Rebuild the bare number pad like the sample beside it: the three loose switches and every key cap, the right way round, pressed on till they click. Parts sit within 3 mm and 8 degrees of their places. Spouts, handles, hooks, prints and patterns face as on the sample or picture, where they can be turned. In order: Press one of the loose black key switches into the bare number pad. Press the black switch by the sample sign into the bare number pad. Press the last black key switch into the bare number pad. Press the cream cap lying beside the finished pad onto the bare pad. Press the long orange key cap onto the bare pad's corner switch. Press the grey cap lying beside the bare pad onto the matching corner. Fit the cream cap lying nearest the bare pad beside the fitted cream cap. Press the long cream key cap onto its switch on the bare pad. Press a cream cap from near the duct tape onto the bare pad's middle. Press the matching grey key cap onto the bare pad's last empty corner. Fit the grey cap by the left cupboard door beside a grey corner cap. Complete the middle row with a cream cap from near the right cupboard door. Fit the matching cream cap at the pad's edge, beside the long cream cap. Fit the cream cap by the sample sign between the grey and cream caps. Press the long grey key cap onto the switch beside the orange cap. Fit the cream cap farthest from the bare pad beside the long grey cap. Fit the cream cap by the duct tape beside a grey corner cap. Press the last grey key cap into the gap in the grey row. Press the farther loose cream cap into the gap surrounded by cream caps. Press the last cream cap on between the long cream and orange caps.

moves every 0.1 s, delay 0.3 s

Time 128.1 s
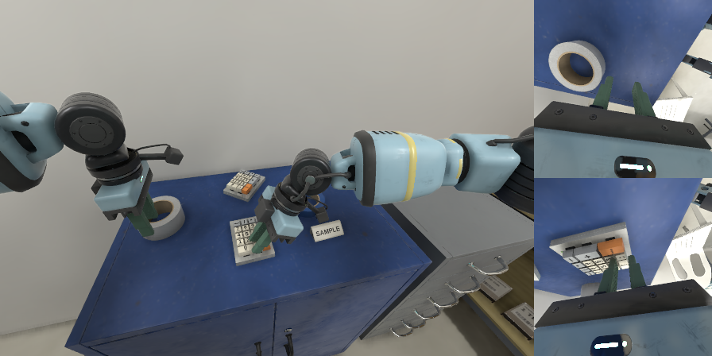C538 R492600312451586487526500404020e592537299 L440581314500600500526500403035e380526264

hold
hold
hold
R500503500
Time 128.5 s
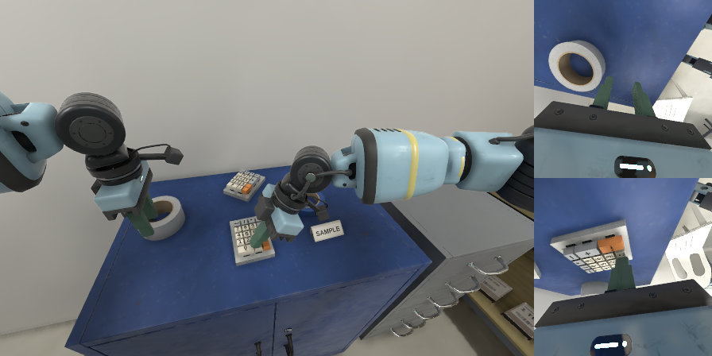C538 R492599312451586487526500404000e592536299 L440581314500600500526500403035e380526264

R500506500
R500508500
R500509500
R501509500 L500501500
hold
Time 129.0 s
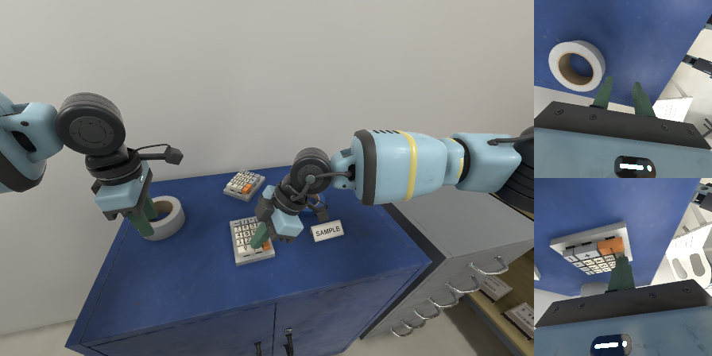C538 R492600312451586487526500404000e592537299 L440581314500600500526500403035e380527265

hold
hold
R500505500
R501500500499500499535
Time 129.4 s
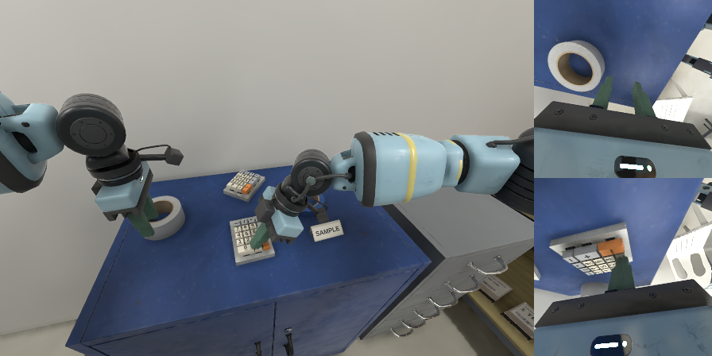C538 R492600312451586487526500404000e593537299 L440581314500600500526500403035e380527265

R504486501500500498500
R511471503501500496500
R526463506503500492500
R540466510504500487500
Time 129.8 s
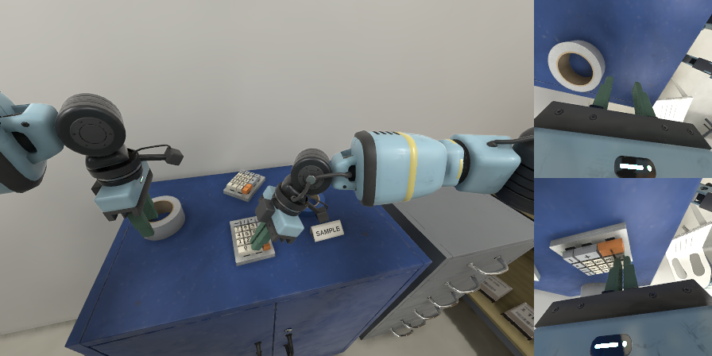C538 R494596312453587487526500404027e593536298 L440581314500600500526500403035e380527264

R550475513504500484500e515473486
R556484515504500483500e516477485
R558490515505500482500
R557495515505500482500
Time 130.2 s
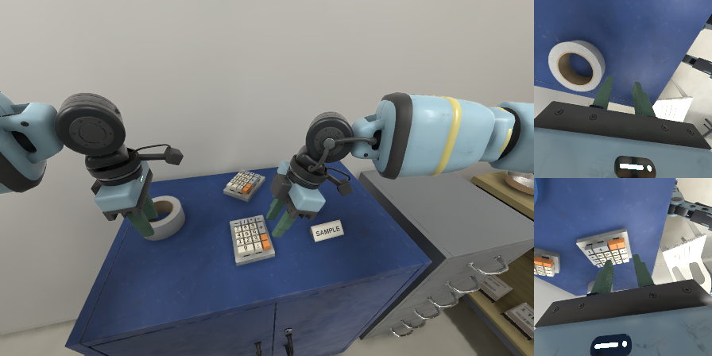C538 R509584316467594491526500404035e599525293 L440581314500600500526500403035e380527264

R550498513504500484500
R540500511503501487500
R526501507502500491500
R513501504501500495500
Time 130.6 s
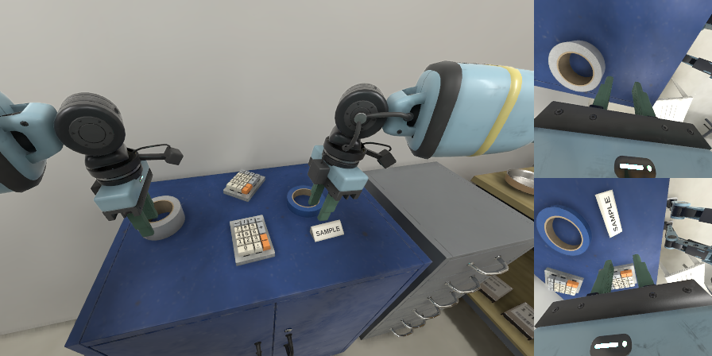C538 R534581323493600498526500404035e606519288 L440581314500600500526500403035e380526264

R505501501
hold
hold
hold
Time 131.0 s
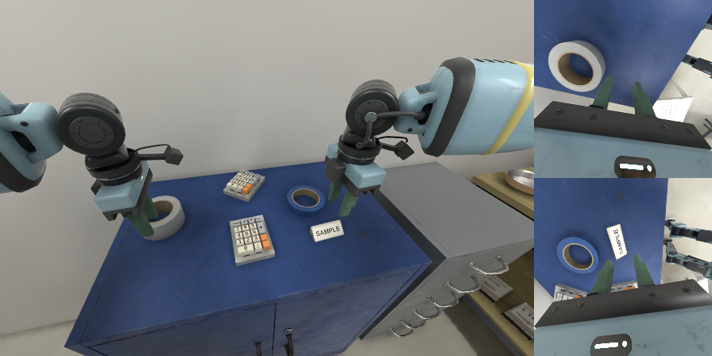C538 R540581324500600500526500403035e607518286 L440581314500600500526500403035e380527264

hold
hold
hold
hold
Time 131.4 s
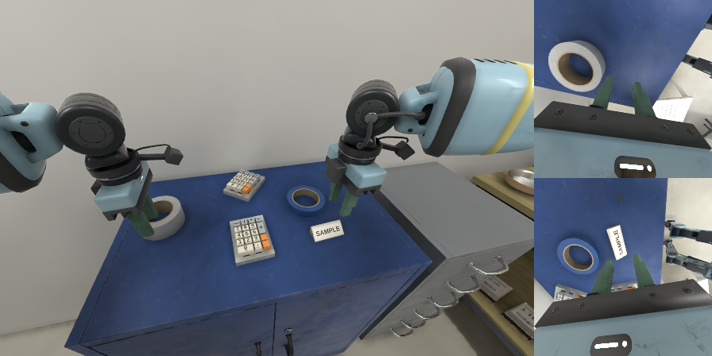C538 R540581324500600500526500403035e607518286 L440581314500600500526500403035e380527264

hold
hold
hold
hold
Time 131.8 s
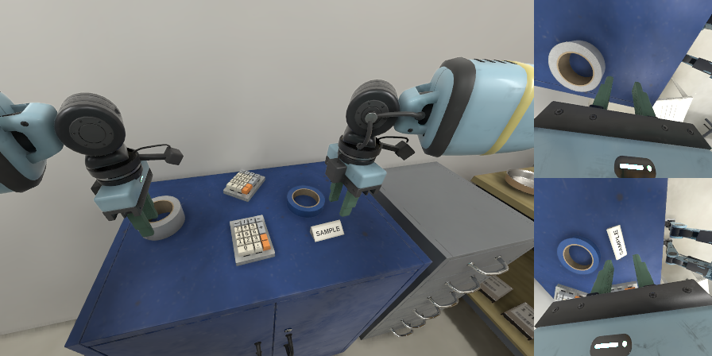C538 R540581324500600500526500403035e607518286 L440581314500600500526500403035e380527264

done
